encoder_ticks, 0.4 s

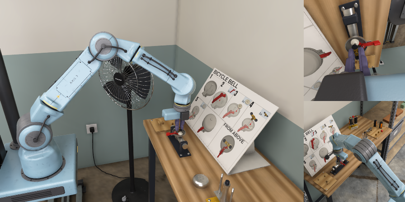R joints -11 40 -26 87 1 68 51, 625 -48 90, 0 1 -100, -100 0 0, 9. Torso joints 476. Camera 281 -826 642, 24 86 -45, 96 -27 1
1923,2504,1755,3036,2062,2820,2627,9,476

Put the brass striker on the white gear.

1925,2509,1758,3040,2068,2813,2627,7,476
